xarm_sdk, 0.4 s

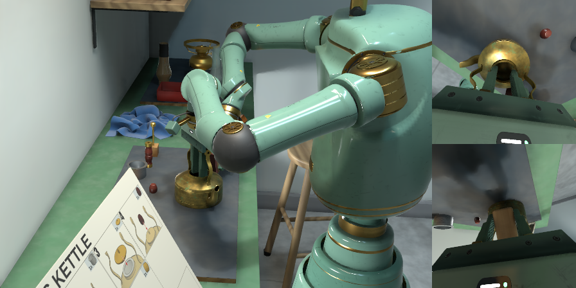R 410 19 71, 23 61 -76, -94 33 -1, 40. L 438 98 87, 0 1 -100, 53 -85 -1, 28. Base. Camera 360 1313 681, 3 -92 -39, -100 -5 4
right.set_servo_cartesian([409.8, 19.3, 70.8, -179.2, 40.8, -108.9])
right.set_gripper_position(311)
left.set_servo_cartesian([438.4, 98.5, 86.6, -179.6, -0.1, 32.2])
left.set_gripper_position(219)
base.move(0.0, 0.0, 0.0)

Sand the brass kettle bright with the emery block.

right.set_servo_cartesian([408.1, 18.9, 61.5, -178.7, 56.0, -108.5])
right.set_gripper_position(234)
left.set_servo_cartesian([438.5, 97.9, 86.3, -179.7, 0.0, 38.2])
left.set_gripper_position(299)
